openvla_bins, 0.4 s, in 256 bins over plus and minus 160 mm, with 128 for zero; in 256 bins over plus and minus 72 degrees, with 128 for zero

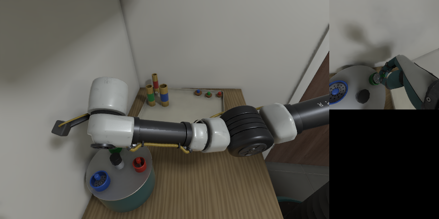R -173 81 517, 9 74 66, -65 -46 61, 4, tips 15 37 124, 24 55 126, 6 57 125, -10 43 56, -22 42 51. Base. Camera 1325, -9 -74 -67

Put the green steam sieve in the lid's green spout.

128 132 130 128 128 128 0 128 128 128 128 128 128 128 128 128 128 128 128 128 128 128 128 128 128
